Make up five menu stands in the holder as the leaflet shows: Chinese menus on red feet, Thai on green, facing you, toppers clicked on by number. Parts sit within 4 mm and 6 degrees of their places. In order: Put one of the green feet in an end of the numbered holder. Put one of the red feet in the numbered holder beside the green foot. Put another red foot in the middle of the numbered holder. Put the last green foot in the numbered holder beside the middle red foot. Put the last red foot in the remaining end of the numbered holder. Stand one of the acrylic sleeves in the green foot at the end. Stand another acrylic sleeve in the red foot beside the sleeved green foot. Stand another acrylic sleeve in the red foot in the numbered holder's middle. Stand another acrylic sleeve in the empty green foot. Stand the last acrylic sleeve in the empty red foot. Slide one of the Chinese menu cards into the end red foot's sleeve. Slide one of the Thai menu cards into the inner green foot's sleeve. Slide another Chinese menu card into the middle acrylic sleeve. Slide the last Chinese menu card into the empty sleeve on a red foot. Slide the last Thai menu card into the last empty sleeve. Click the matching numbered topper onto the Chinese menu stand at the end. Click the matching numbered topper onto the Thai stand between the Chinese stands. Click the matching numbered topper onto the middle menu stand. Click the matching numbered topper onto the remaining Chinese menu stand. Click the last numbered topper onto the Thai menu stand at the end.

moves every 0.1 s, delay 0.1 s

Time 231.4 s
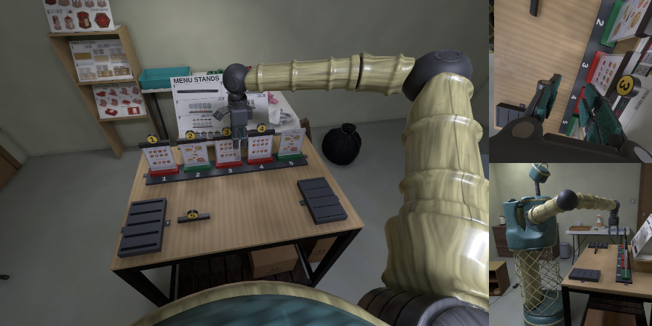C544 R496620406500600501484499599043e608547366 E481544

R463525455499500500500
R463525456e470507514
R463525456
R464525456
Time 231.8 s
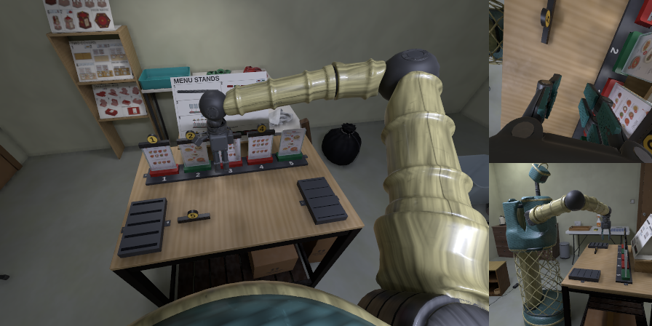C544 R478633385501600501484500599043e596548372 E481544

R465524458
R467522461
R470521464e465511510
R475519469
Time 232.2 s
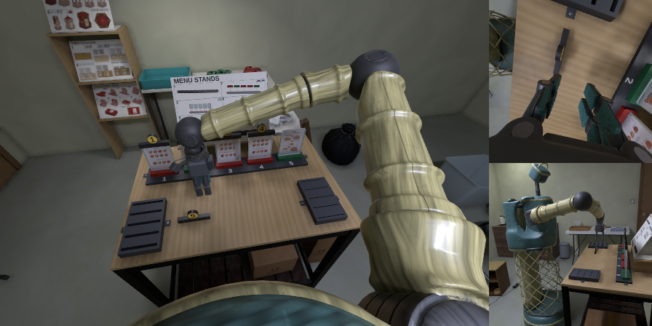C544 R463643367501600501484500599043e579550377 E481544

R479517475
R483515480
R490515487
R496514494
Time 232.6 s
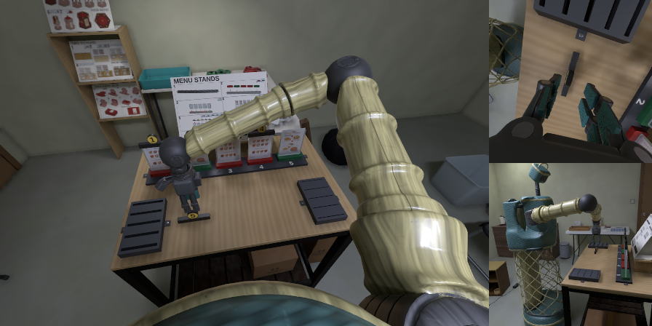C544 R454651356501600500484500599043e566554380 E481544

R499510498
R499505499
hold
R500500500
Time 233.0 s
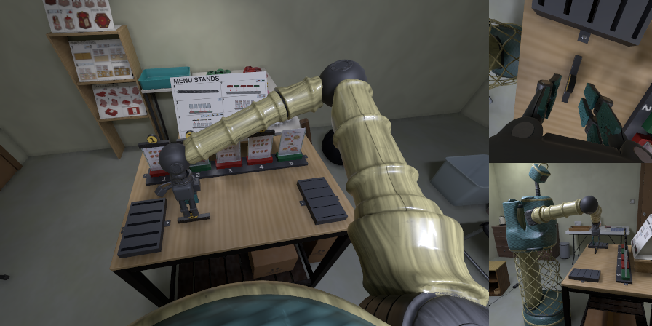C544 R453655355500600500484500599043e563556381 E481544

hold
hold
R499505500
R498513499500500500493
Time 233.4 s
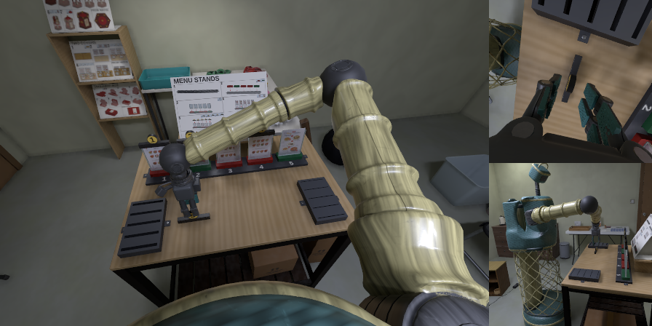C544 R453655355500600500484500599043e563556381 E481544

R498523499
R498530500
R499529500e496519503
R499523499
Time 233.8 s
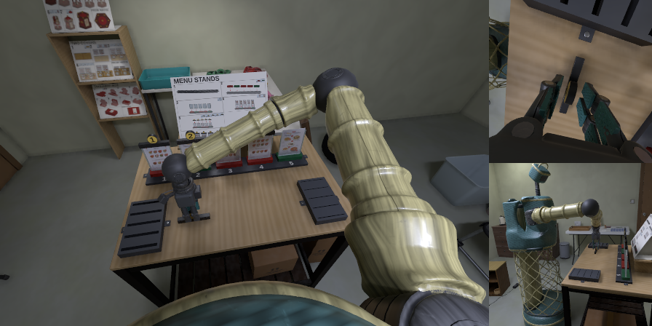C544 R453666355500600500484500599036e560561382 E481544

R500515499
R500508500
R500503500
hold
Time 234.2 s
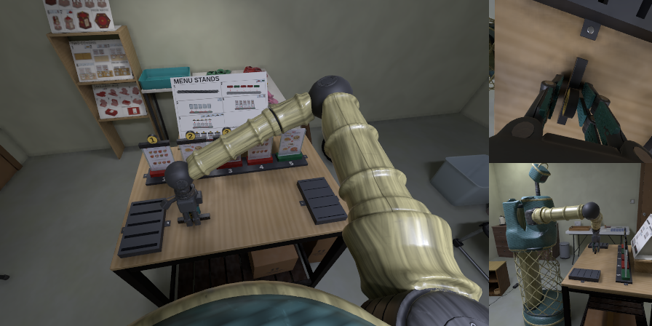C544 R453671355500600500484500599036e559566382 E481544

hold
R500500500500500500464
hold
hold
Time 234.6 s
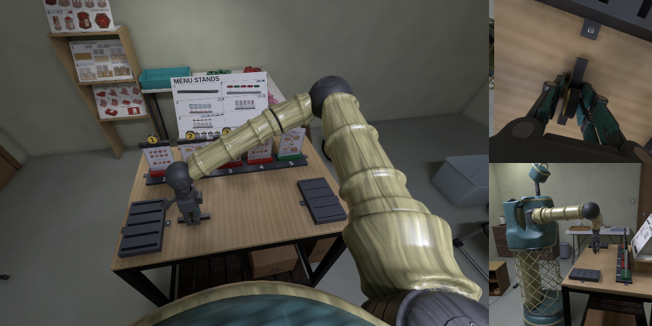C544 R453672355500600500484500599032e559567382 E481544

hold
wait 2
R500496500
R500490500
R502483501
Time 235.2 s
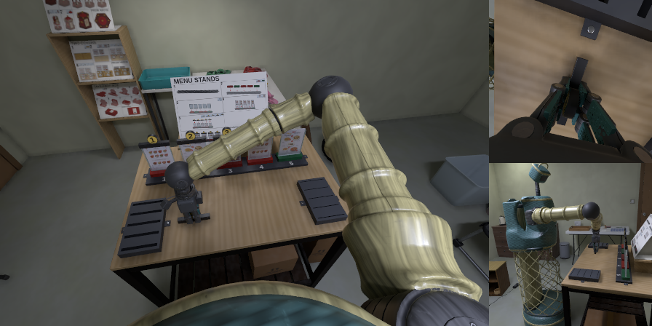C544 R453671355500600500484500599015e559566382 E481544

R505477504
R513474511
R524474520e534487494
R534475528498500500500e545489491
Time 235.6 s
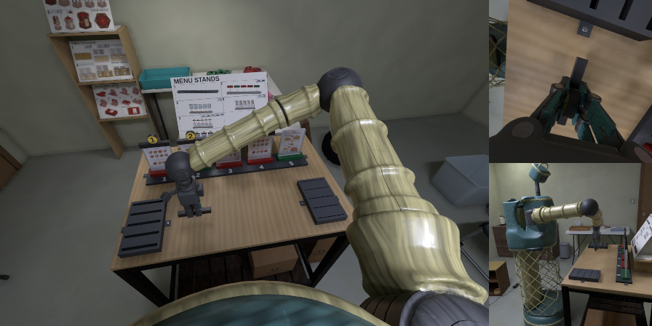C544 R455663357500600500483500599015e565560381 E481544

R540476533497500499500e550491489
R542476536496500498500e549493488
R542477536495500498500e544496487
R542478536495501498500
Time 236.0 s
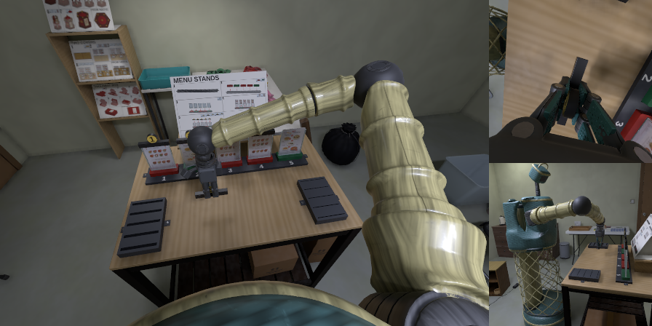C544 R470651370500600497483503599015e586555376 E481544

R543478536494501498500
R544477536493500497500
R543477536493500497500
R542477536492500497500e525499488
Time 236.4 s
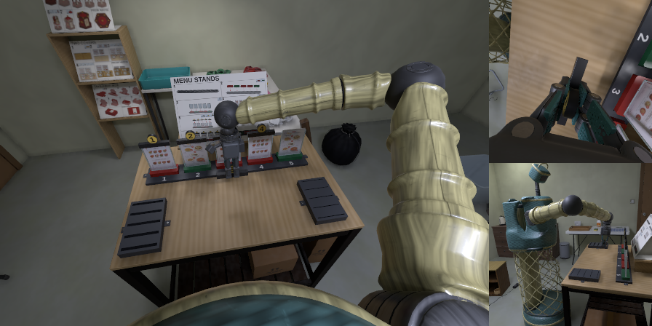C544 R492641387502599487484513598015e604554370 E481544

R542477535492500497500e520501490
R543477536492500497500e515500492
R543477536493500497500
R542476537493500497500
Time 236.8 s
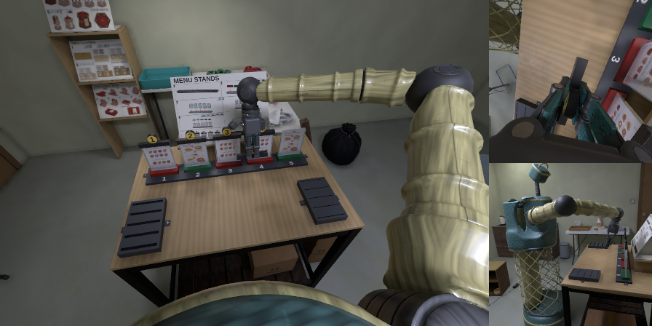C544 R509631401505597476485524596015e614554365 E481544

R542477536493500497500
R543480537494500497500
R544485538495500497500
R544490537497500498500
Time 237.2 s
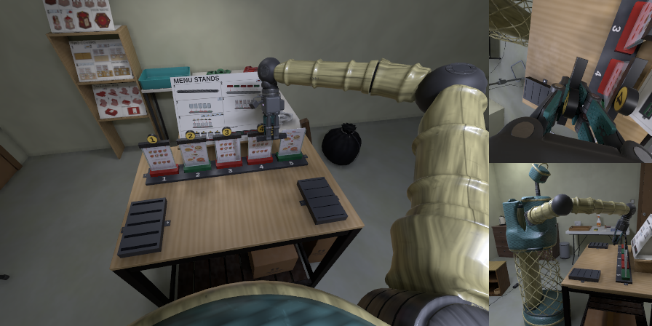C544 R531620419507593465486536592015e617552362 E481544

R541495535498499498500
R537498532499499498500e497505503
R531500528
R527502523
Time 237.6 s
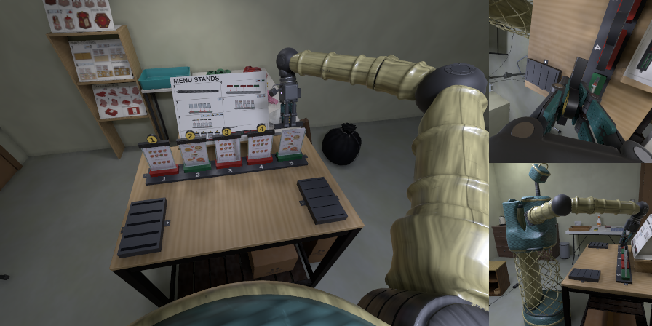C544 R549618435508591460486541590015e617553363 E481544

R522505519
R515509513
R506513507500500499500
R501512502
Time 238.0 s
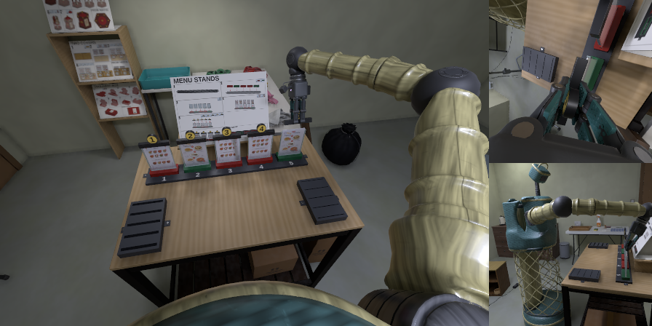C544 R559620443509591460486541590015e616555364 E481544

R499507500
hold
R499500499
hold
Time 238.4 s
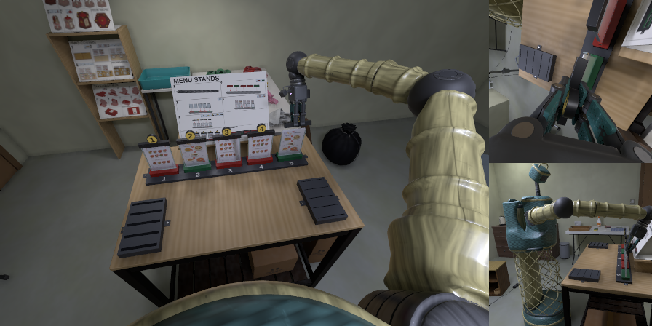C544 R560623444510591460487541590015e615556364 E481544

hold
hold
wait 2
R491505499
R485510498
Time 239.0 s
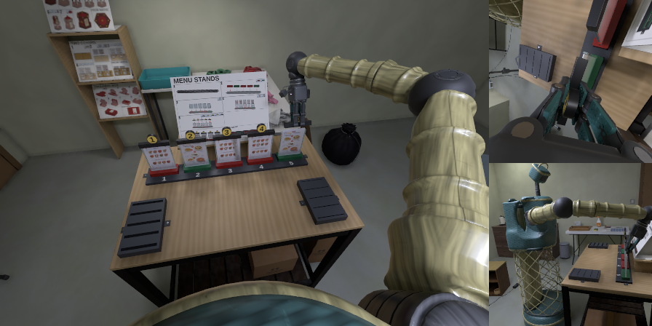C544 R560623444510591460487541590015e615556364 E481544

R488510498
R495507499
R500503499
R501501498
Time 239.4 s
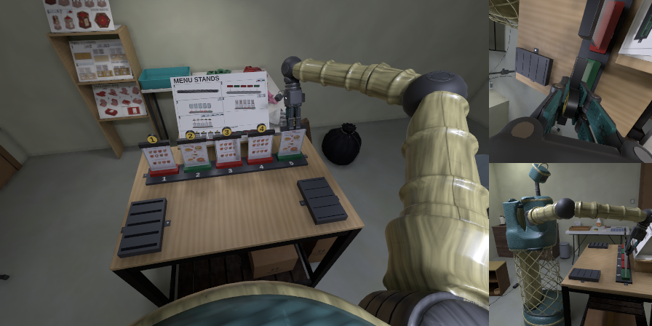C544 R556628443510591460487541590015e613558366 E481544

R501500497
R502500497502500501500
R502500496511500503500
R502500495521500505500
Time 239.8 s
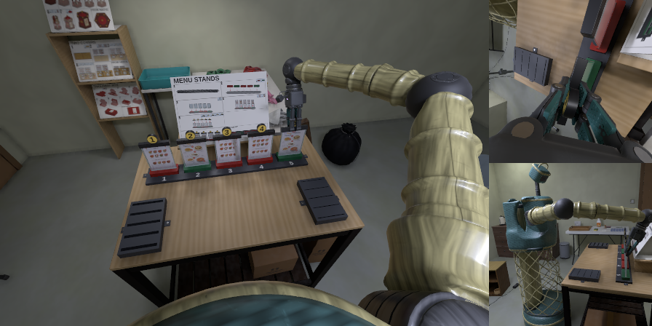C544 R557629442509593463486537592015e615558364 E481544

R502500495526499507500
R501500494525499507500
R500500496515500505500
hold
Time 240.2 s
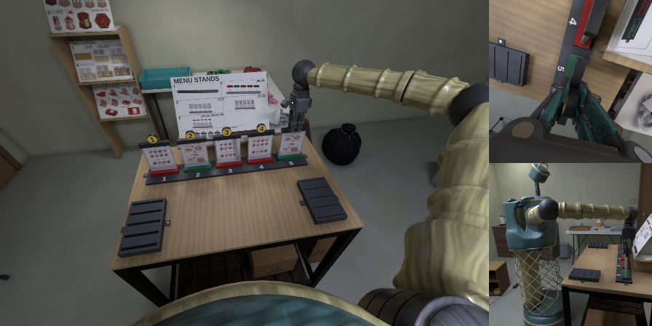C544 R557629441501600499484501599015e633558353 E481544

hold
hold
R499504499
R500508499
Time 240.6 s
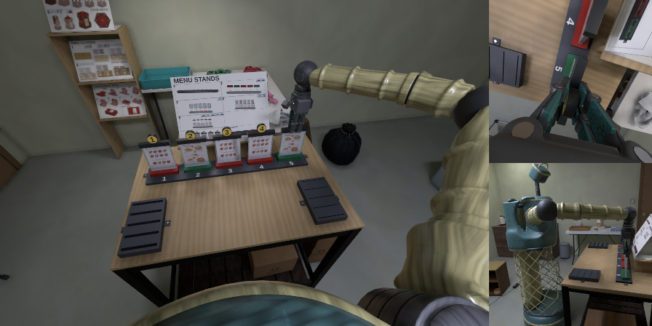C544 R557629441500600500484500599015e635558350 E481544

R500511500
R500514500
hold
hold
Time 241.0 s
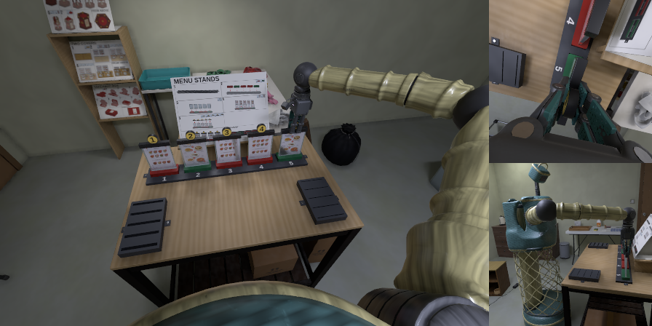C544 R557630441500600501484499599015e635558351 E481544

R500506502e500505501
R500500503499500500521e500502500
R500499502e500501500
hold
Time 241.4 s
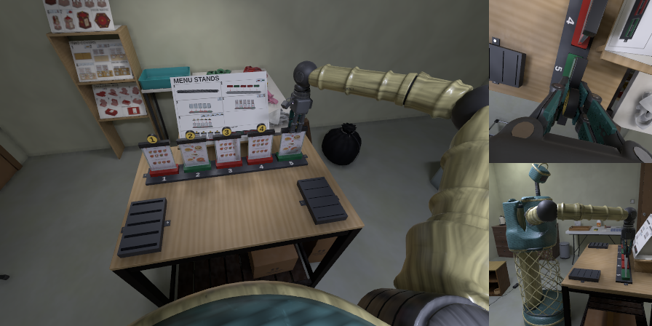C544 R557629441500600500484500599023e635558351 E481544

R499498499501500500500
R499497499
R499493500
R499485500500500500503
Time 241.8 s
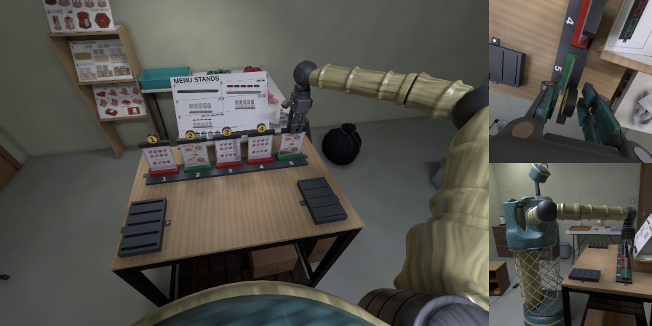C544 R557629441500600500484500599036e635559351 E481544

R499471499
R500461498
R504461493
R509468485500500500529
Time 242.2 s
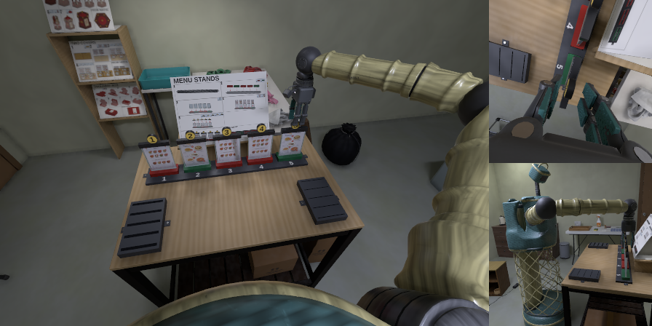C544 R557618441499600500484499599039e635555350 E481544

R517479474
R523489465500500500540
R525494461499500499529
R524496463499500499520
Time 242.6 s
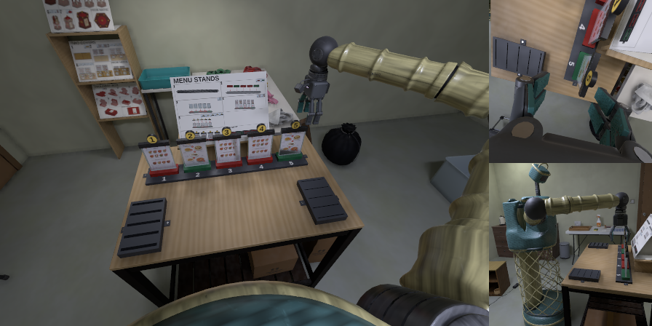C544 R566608428499600501484499599091e645554340 E481544

R520497468
R517498472
R513499478
R510499484
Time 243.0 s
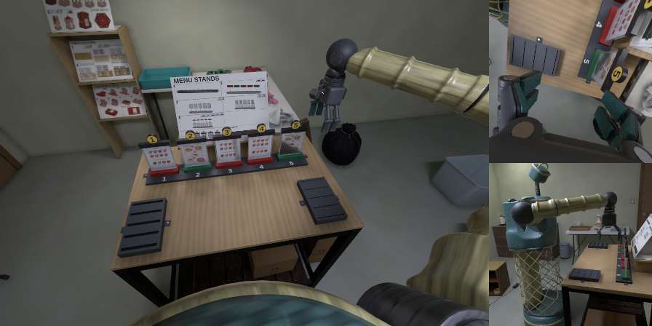C544 R575606415500600501484499599100e656559329 E481544

R505499490
R502500495
R501500498
hold
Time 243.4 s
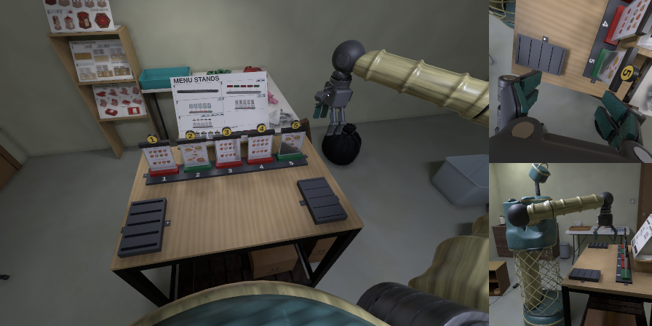C544 R577606411500600501484499599100e659561324 E481544

hold
hold
hold
hold
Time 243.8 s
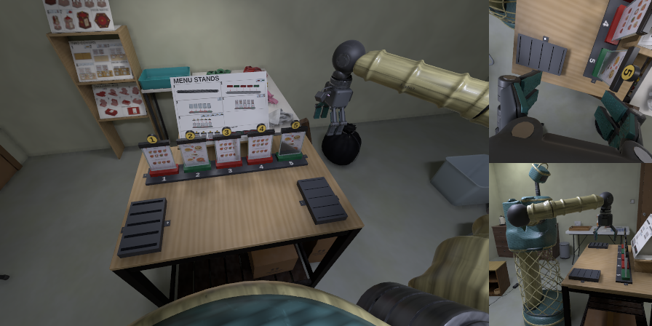C544 R577606411500600500484500599100e659561324 E481544

hold
hold
hold
hold
